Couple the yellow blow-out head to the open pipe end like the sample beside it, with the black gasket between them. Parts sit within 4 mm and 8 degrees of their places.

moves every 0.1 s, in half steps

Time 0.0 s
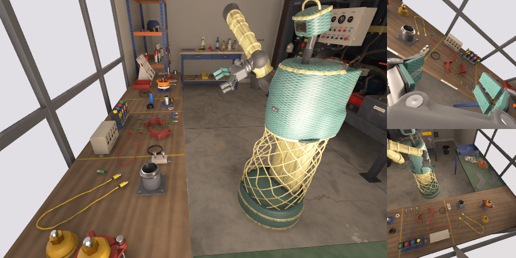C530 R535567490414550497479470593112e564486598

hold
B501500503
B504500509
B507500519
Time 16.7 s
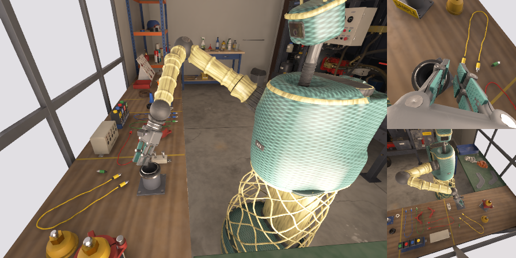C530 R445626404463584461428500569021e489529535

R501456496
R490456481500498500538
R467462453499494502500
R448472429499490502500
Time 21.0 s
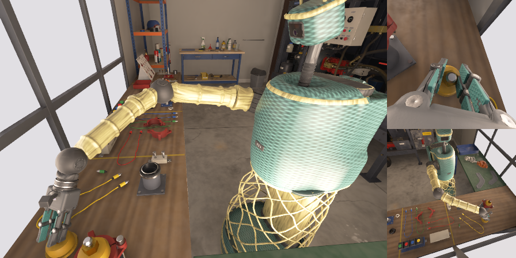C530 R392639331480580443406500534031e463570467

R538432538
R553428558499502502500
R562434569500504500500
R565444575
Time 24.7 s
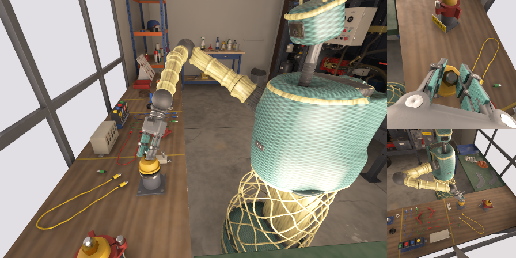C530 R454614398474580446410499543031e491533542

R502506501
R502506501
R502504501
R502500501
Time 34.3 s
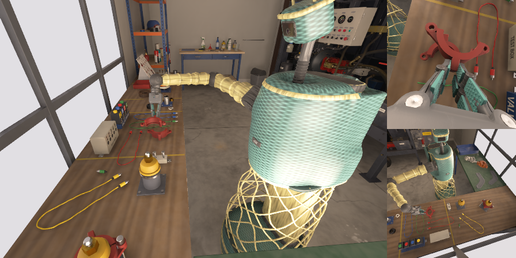C530 R441631519498589455400500503016e544589603

R515468397502494501500
R514472398500496500500
R512474400500496500500
R514478401500496500500
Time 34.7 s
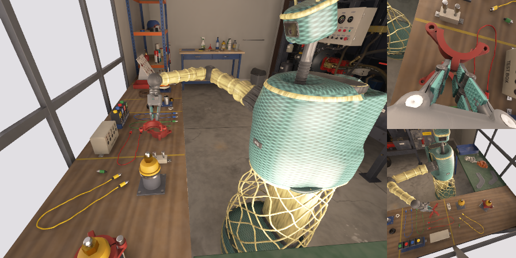C530 R445625495499591458400499500016e534577598

R513480403501496498500
R513482405501496498500
R510484406500496500500
R510488408499496502500
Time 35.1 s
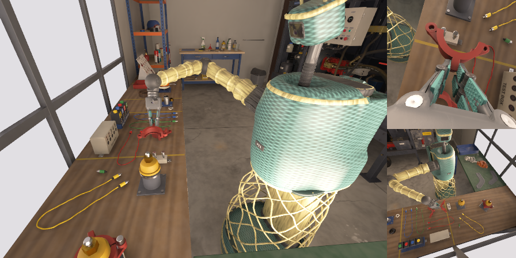C530 R448621472501592462400499497016e522565589

R510492411500496500500
R513494403500496500500
R515494391500496500500e440454435
R516500390500498500500
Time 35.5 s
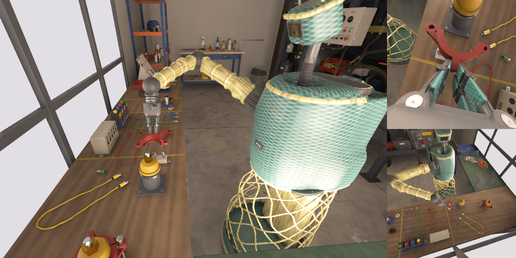C530 R451621452502593464400500494016e509552575

R515508394500498500500
R510522411
R506534431
R502530454
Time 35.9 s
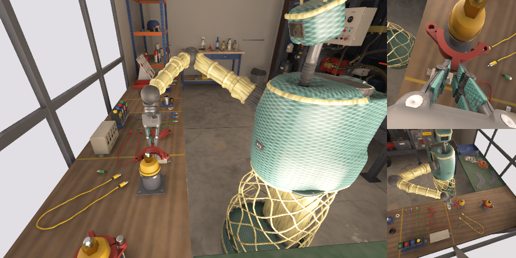C530 R453626432502594465400500493016e497545560

R501520474
R499508492
hold
hold
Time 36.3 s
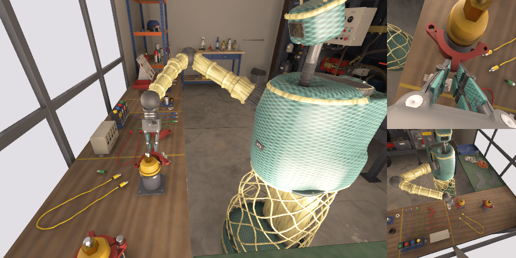C530 R453629429502593465400500493016e495545557

hold
hold
R501496498497500500500
R500496497
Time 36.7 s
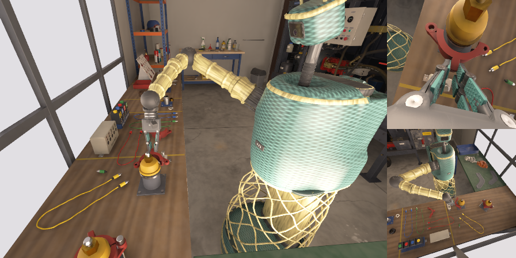C530 R453629428502593464400500493016e495545557

R497498495
R497500492497498497500
R499498489
R500496487
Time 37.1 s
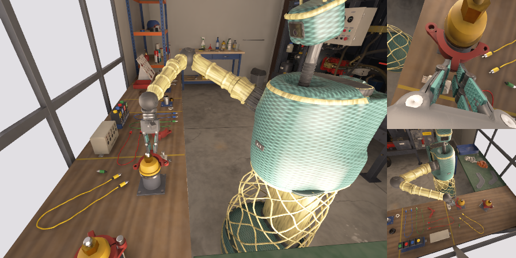C530 R453630427504593464400501492016e493546556

R502494489
R503496490
R502498491494502500500
R501502496490500499500
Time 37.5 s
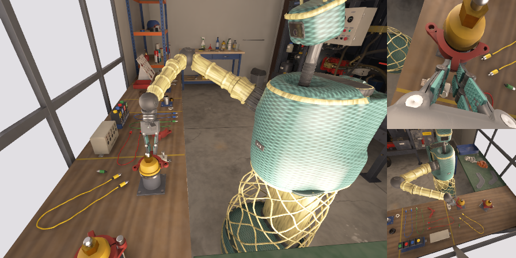C530 R453630425503593462400501493016e493545554

R501506498487500500500
R501506498487500500500
R501504496489500498500
R501502493490500499500
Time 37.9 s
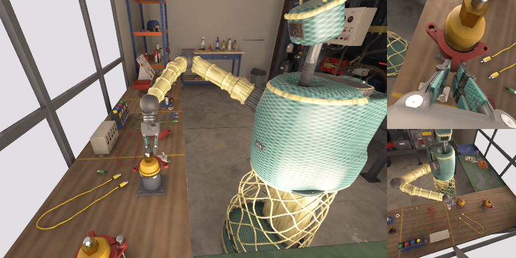C530 R453632424504589455400501492016e493550558

R501502493490500499500
R504502493490500499500
R502502491490500499500
R501500490
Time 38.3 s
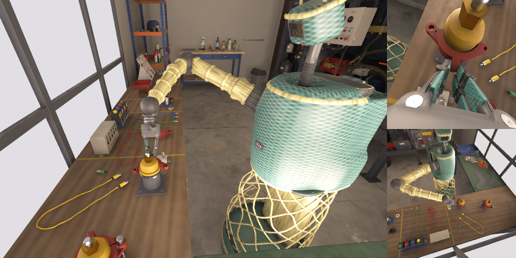C530 R453634422504587451400501492016e493552559

R502498489
R502496489497500500500
hold
R501496498
hold
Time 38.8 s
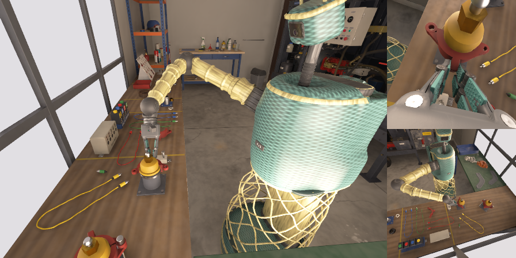C530 R453634421504587450400501492016e492552558

hold
hold
R501498498500500500516
hold
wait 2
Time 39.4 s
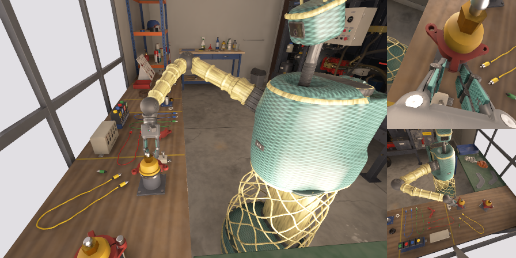C530 R453633420504587450400501492032e492552557

hold
hold
R501500498
hold
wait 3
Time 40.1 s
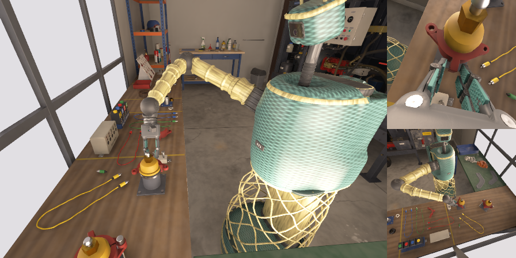C530 R453634421504587450400501492032e492552558

R500500503
hold
hold
hold
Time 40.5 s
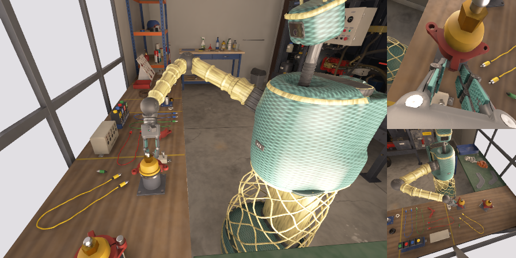C530 R453634421504586450400501492032e492553558

R500484503
R499466507
R500448516
R499440528504500501512
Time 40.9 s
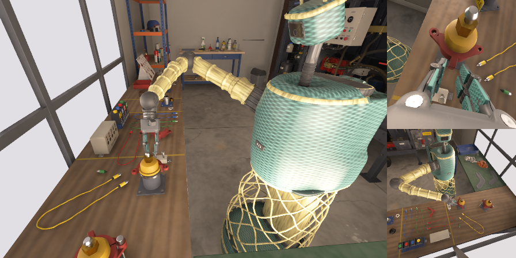C530 R453626424504587450400500492032e495551560

R498450551514500502500
R497468568524498502500
R496484573534498503500
R495494570539498504500
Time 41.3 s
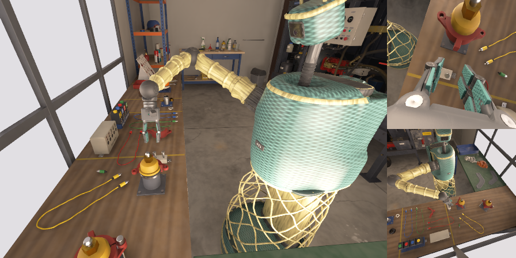C530 R452619438503595467400500491044e500546564

R497500568539496504500
R498502570540496505500
R497506571541498504500
R497508568541498504500
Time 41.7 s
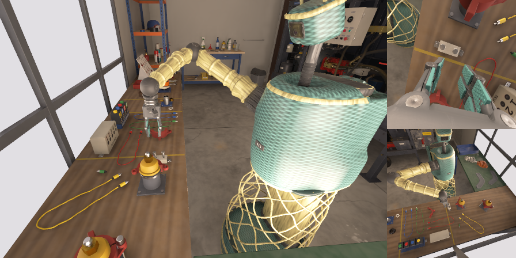C530 R451620453500600495401499489044e502539563

R497510568540498505500
R498512570540496505500
R498514570541498504500
R495516570541498504500e494480479
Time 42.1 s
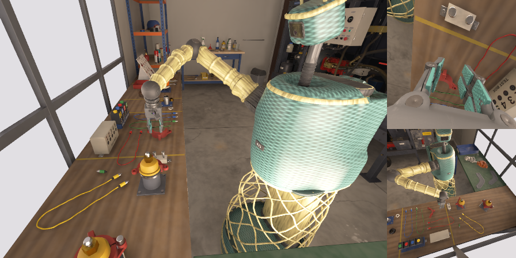C530 R451623468496597523401499487044e503534560

R495520567540498505500
R498526570539498504500
R497532571531498503500
R497538568524498502500
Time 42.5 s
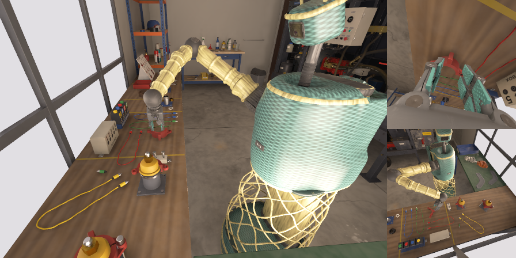C530 R450629483493589546401500485044e502532557

R498538548514498502500
R499530526
R501516508
hold
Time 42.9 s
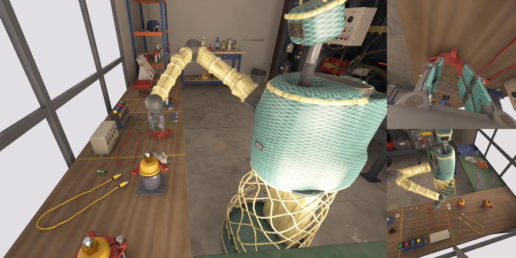C530 R449634489492587549401500484044e502534559

hold
hold
R501518498
R504536498
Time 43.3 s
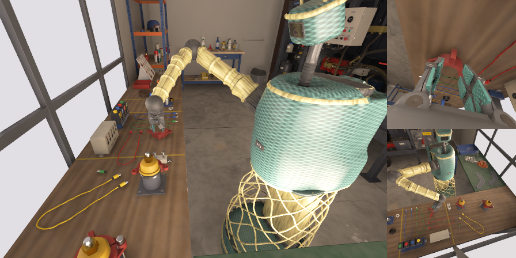C530 R450637489493587549401500484044e501534558

R504552498
R503558500e478524489
R503556500e479524490
R501544498e484520491
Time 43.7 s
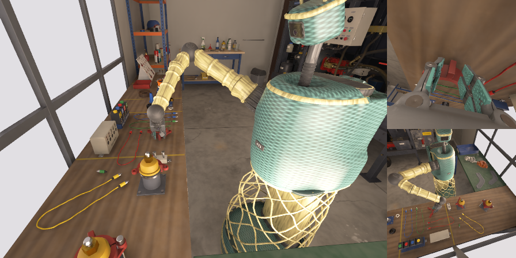C530 R450648489493587550401501484044e497539556

R501528498500500500500e488514492
R501516498e493508496
Re497504500
hold
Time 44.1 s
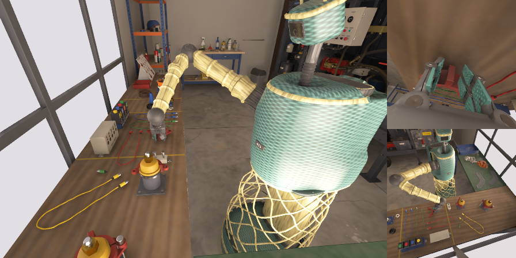C530 R450652489493587550401501485044e495541555

hold
R501500498500500500463
hold
hold
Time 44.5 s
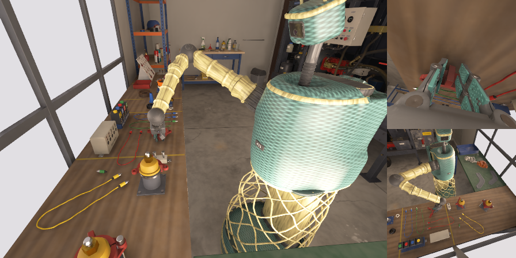C530 R450652488493587549401501485018e495541555

hold
hold
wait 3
R500480500
R500458497
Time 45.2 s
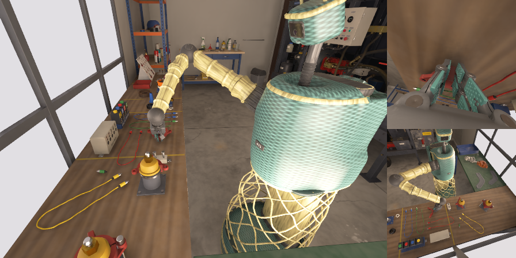C530 R450651489493587549401501484016e496540556

R502426489
R505400475
R504392459502500501500
R503396444e505454470
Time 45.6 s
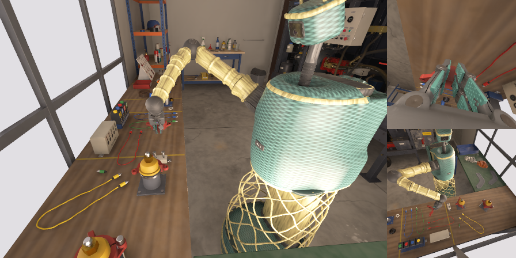C530 R451633484493587548401500485016e500532556

R503406432500502500500e497454455
R505414420
R506422410500502500500
R508430404499500502500
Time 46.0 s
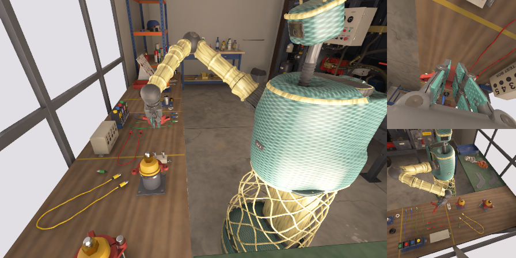C530 R451615468494588547401501486016e499522545

R508440399497500500500
R508446396497502500500
R508452393
R509456392499502502500
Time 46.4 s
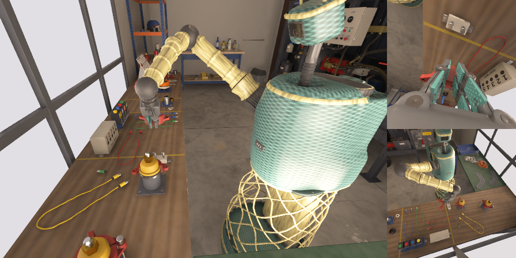C530 R453604447495589545401500487016e496514528

R509462389497502500500e479480408
R509468389
R507476387497500500500
R508480386497502500500
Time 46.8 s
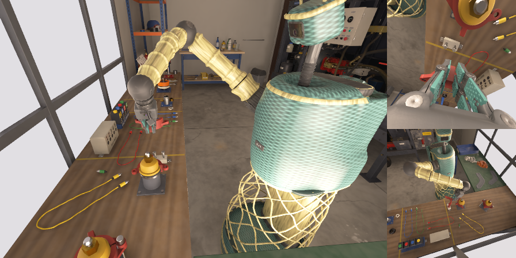C530 R454597423496590542401501488016e492510508

R510484384497502500500
R508490383
R507498385497500500500
R508504386497502500500
